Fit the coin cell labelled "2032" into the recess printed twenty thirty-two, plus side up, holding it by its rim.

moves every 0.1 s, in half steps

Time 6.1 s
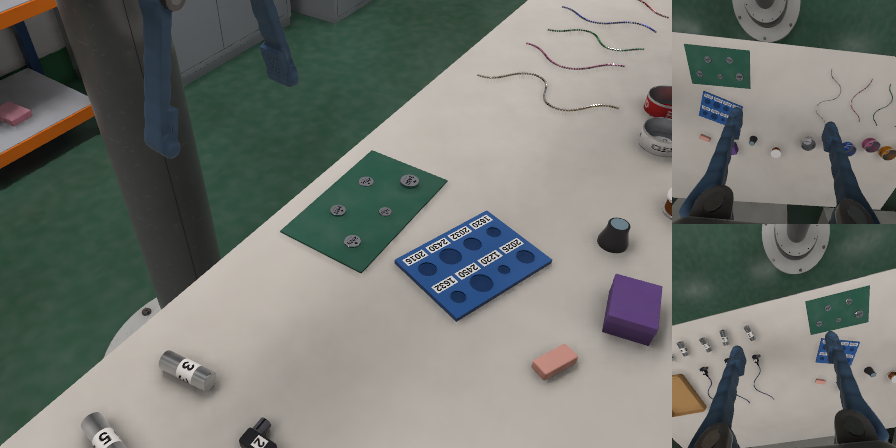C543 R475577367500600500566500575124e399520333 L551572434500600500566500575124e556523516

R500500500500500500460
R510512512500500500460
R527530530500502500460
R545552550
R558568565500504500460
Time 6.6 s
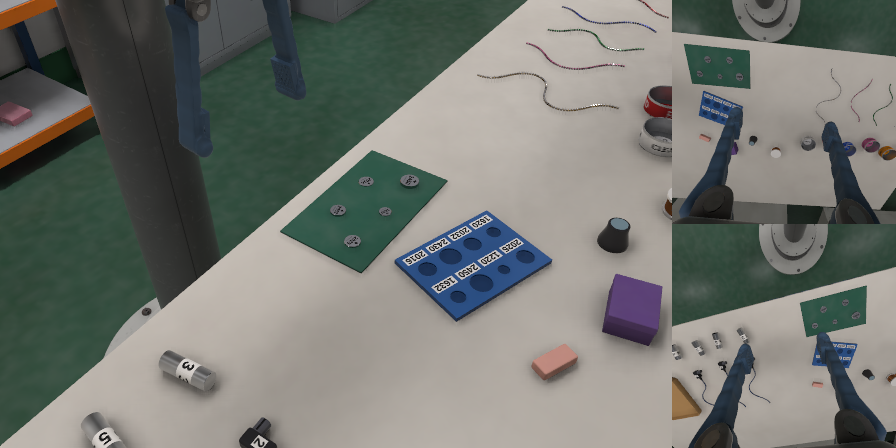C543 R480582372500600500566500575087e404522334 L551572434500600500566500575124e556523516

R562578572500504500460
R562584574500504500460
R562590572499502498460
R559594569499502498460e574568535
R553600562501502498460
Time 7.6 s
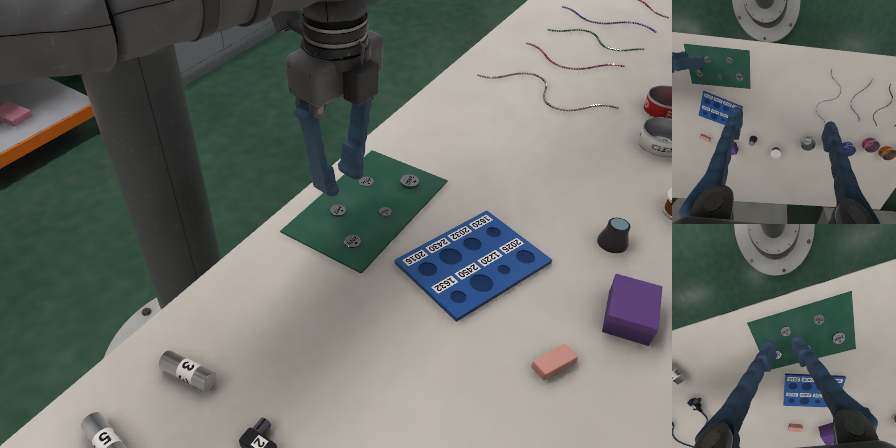C543 R499619394499600500570501572026e431545346 L551572434500600500566500575124e556523516

R504546507
R502528501
hold
hold
R500502500
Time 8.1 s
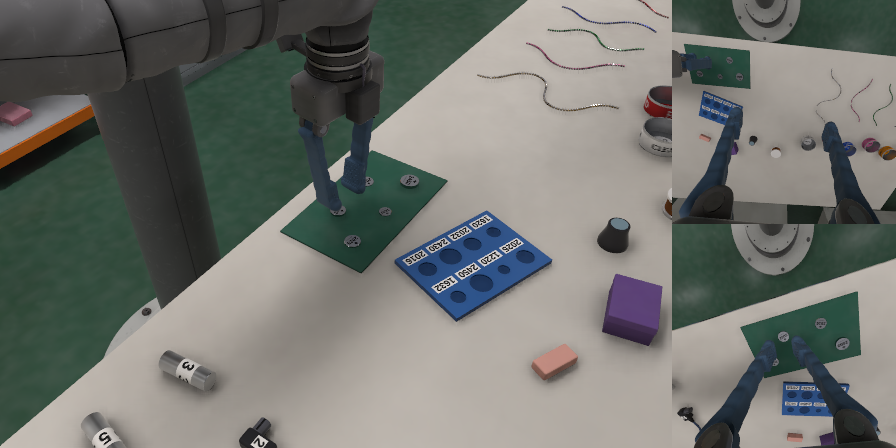C543 R499624394500600500570500572026e431549347 L551572434500600500566500575124e556523516

hold
hold
R500516500e497516503
R500530500500502500500
R500538500
R501534502
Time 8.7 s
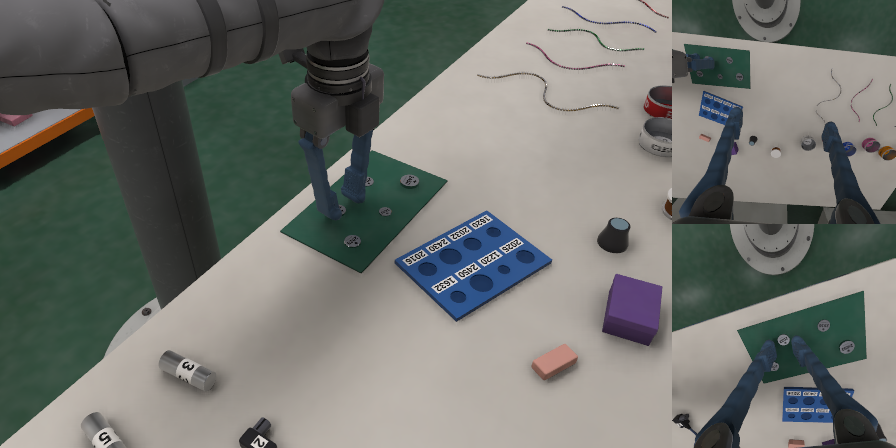C543 R499629394500600500570500571026e431552348 L551572434500600500566500575124e556523516

R501526502
R500522500
hold
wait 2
R500506500500500500490
R500506500500500500490
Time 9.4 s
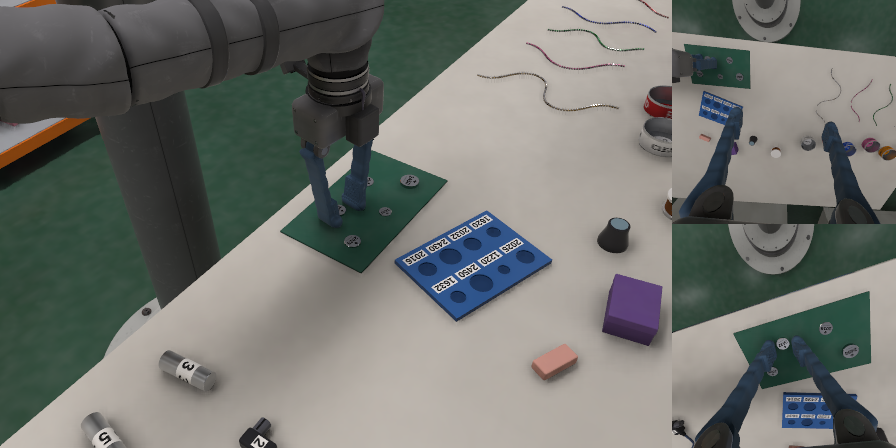C543 R500631395500600500570500571026e431554348 L551572434500600500566500575124e556523516

R500506500500500500490
hold
R499506498500500500494
hold
hold
hold
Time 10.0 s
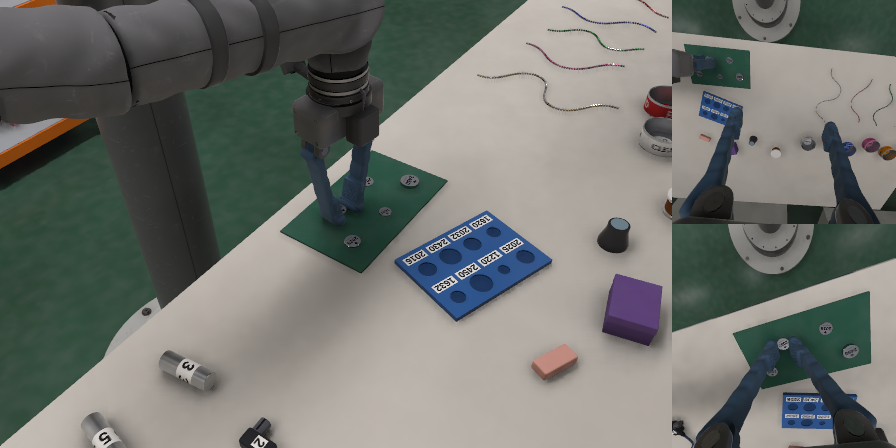C543 R500631395500600500570500571016e431554348 L551572434500600500566500575124e556523516

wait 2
R505492496
R515480494498500499500
R539466483495500495500
R563460474491500490500
R591464462488500487500e541476522
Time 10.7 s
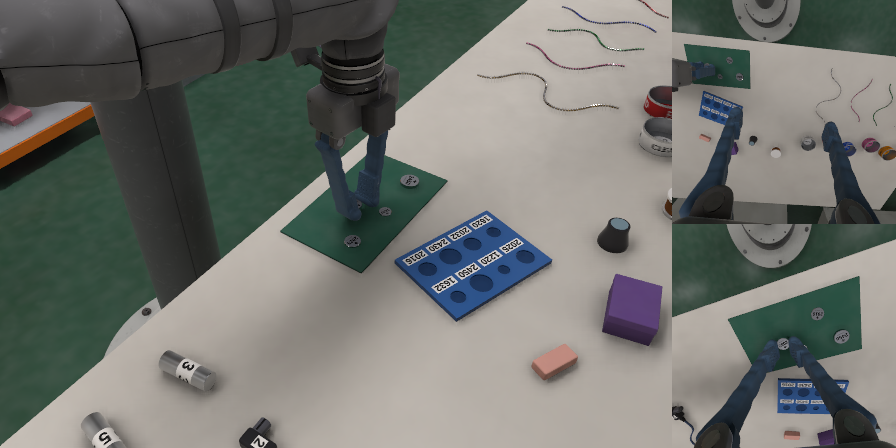C543 R506627392503600497570500571016e433551349 L551572434500600500566500575124e556523516

R612472454485500483500e550482531
R625484450482500482500e555488541
R629492449482500482500e559494546
R619504452482498482500
R604512458484498482500
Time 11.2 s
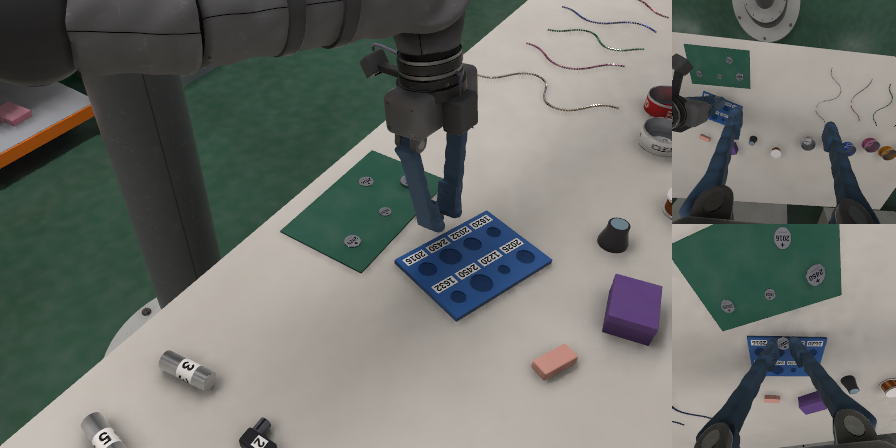C543 R530625382513598486570501571016e444548357 L551572434500600500566500575124e556523516

R578520467487500483500
R552522479490500486500
R528520488
R513514494
hold
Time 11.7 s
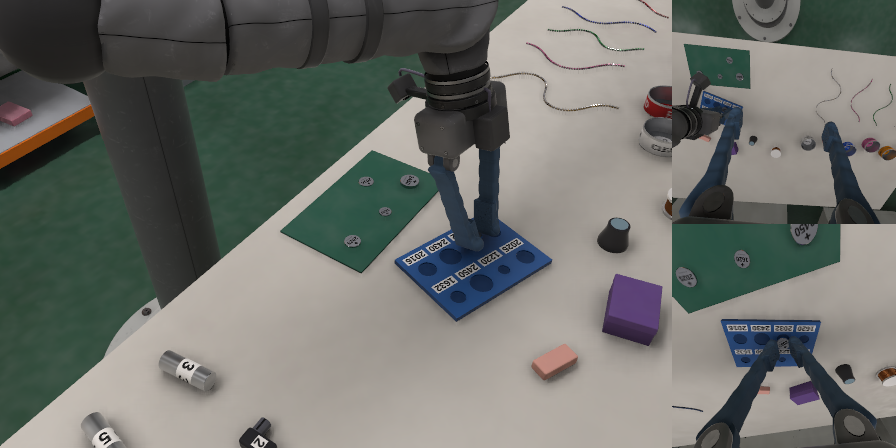C543 R538628378520596481570500571016e448551361 L551572434500600500566500575124e556523516

hold
hold
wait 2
R500504500
R500508500
R500510500
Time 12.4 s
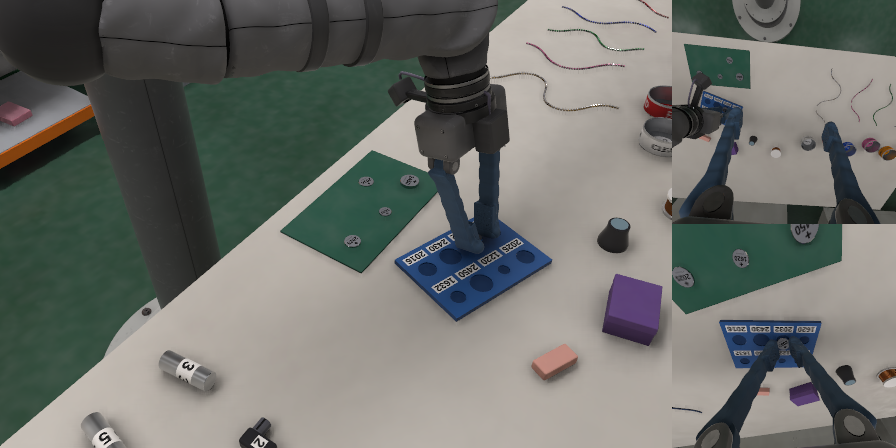C543 R538629378520596481570500571016e448551362 L551572434500600500566500575124e556523516

hold
R500506500
hold
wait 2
R498500501500500500510
R498500501500500500505
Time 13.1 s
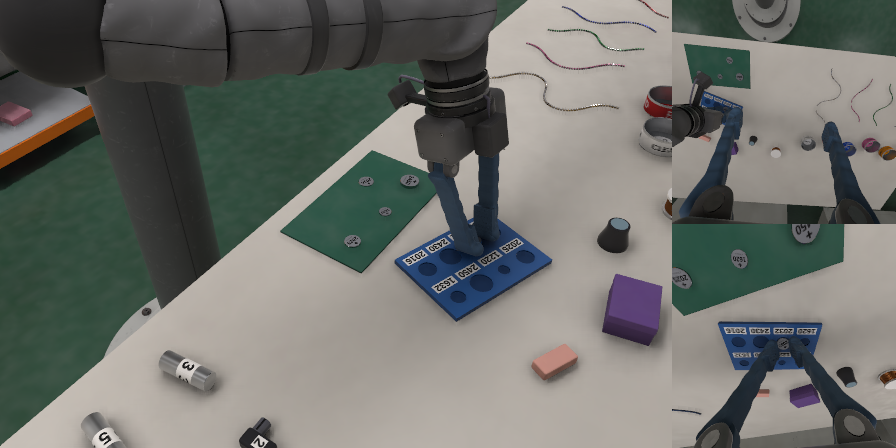C543 R538630378520596481570500571016e448552362 L551572434500600500566500575124e556523516

hold
R500500500
hold
hold
R500494500
R500480500
